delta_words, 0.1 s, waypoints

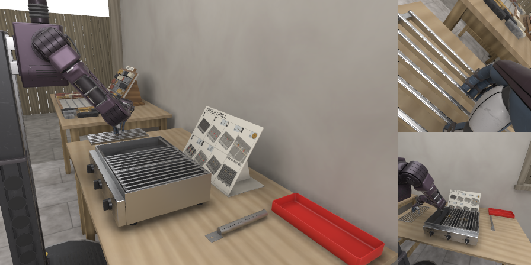R -415 468 1379, -1 100 -1, -55 1 84, 47, tips 14 12 105, 18 71 105, 3 71 105, -10 70 102, -23 67 92. Base. Camera 537, 1 31 95, 100 -3 0

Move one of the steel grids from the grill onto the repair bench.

R left 12 down 14 away 19 tipaway 1 ccw 1 close 14t503539486i499478497m500489498r500494499l500500500 B500500500
